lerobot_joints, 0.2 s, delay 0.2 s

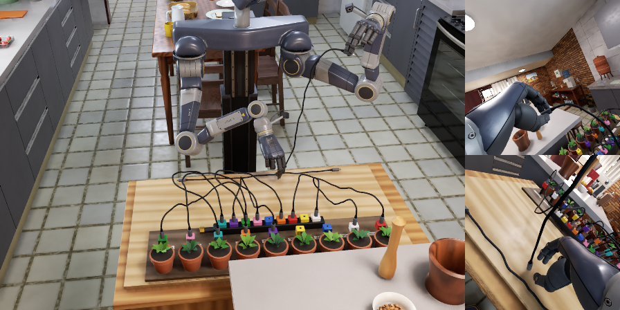R joints 1 38 -70 107 6 -94 56, 387 92 66, 2 4 -100, 95 32 3, 26, tips 15 26 124, 24 68 125, 6 67 125, -10 40 66, -21 39 59. L joints 58 84 -9 90 94 -87 8, 453 295 557, 50 -56 -66, -66 25 -71, 6, tips 14 -36 124, 23 -57 126, 7 -58 125, -10 -42 56, -22 -42 51. Torso joints 626. Base. Camera 1816 -194 1125, -82 7 -56, 9 100 -2
{"right_j1.pos": 1.3, "right_j2.pos": 38.4, "right_j3.pos": -69.6, "right_j4.pos": 106.6, "right_j5.pos": 6.2, "right_j6.pos": -94.1, "right_j7.pos": 56.4, "right_grip.pos": 27, "right_thumb_x.pos": 14.8, "right_thumb_y.pos": 26.3, "right_thumb_z.pos": 124.2, "right_index_x.pos": 23.7, "right_index_y.pos": 67.8, "right_index_z.pos": 125.1, "right_middle_x.pos": 6.4, "right_middle_y.pos": 67.3, "right_middle_z.pos": 125.2, "right_ring_x.pos": -10.3, "right_ring_y.pos": 39.9, "right_ring_z.pos": 65.9, "right_little_x.pos": -21.2, "right_little_y.pos": 38.7, "right_little_z.pos": 59.3, "left_j1.pos": 58.4, "left_j2.pos": 84.1, "left_j3.pos": -9.3, "left_j4.pos": 90.1, "left_j5.pos": 94.4, "left_j6.pos": -87.2, "left_j7.pos": 7.6, "left_grip.pos": 7, "left_thumb_x.pos": 14.4, "left_thumb_y.pos": -36.1, "left_thumb_z.pos": 124.4, "left_index_x.pos": 23.3, "left_index_y.pos": -57.3, "left_index_z.pos": 125.7, "left_middle_x.pos": 6.6, "left_middle_y.pos": -57.8, "left_middle_z.pos": 125.2, "left_ring_x.pos": -10.4, "left_ring_y.pos": -42.3, "left_ring_z.pos": 55.9, "left_little_x.pos": -21.9, "left_little_y.pos": -41.6, "left_little_z.pos": 50.7, "t1.pos": 626.0, "forward.pos": 0.0, "left.pos": 0.0, "turn_left.pos": 0.0}

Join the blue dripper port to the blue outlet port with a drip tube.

{"right_j1.pos": 0.5, "right_j2.pos": 39.1, "right_j3.pos": -70.0, "right_j4.pos": 105.7, "right_j5.pos": 6.5, "right_j6.pos": -93.7, "right_j7.pos": 57.6, "right_grip.pos": 28, "right_thumb_x.pos": 14.9, "right_thumb_y.pos": 26.0, "right_thumb_z.pos": 124.3, "right_index_x.pos": 23.7, "right_index_y.pos": 68.8, "right_index_z.pos": 125.1, "right_middle_x.pos": 6.4, "right_middle_y.pos": 67.3, "right_middle_z.pos": 125.1, "right_ring_x.pos": -10.5, "right_ring_y.pos": 40.0, "right_ring_z.pos": 65.5, "right_little_x.pos": -20.8, "right_little_y.pos": 38.7, "right_little_z.pos": 59.2, "left_j1.pos": 58.4, "left_j2.pos": 84.2, "left_j3.pos": -9.3, "left_j4.pos": 90.0, "left_j5.pos": 94.5, "left_j6.pos": -87.2, "left_j7.pos": 7.6, "left_grip.pos": 0, "left_thumb_x.pos": 16.7, "left_thumb_y.pos": -53.7, "left_thumb_z.pos": 118.3, "left_index_x.pos": 21.8, "left_index_y.pos": -48.7, "left_index_z.pos": 122.7, "left_middle_x.pos": 5.5, "left_middle_y.pos": -49.7, "left_middle_z.pos": 121.5, "left_ring_x.pos": -10.6, "left_ring_y.pos": -42.5, "left_ring_z.pos": 55.6, "left_little_x.pos": -21.5, "left_little_y.pos": -41.6, "left_little_z.pos": 50.7, "t1.pos": 625.8, "forward.pos": 0.0, "left.pos": 0.1, "turn_left.pos": 0.0}
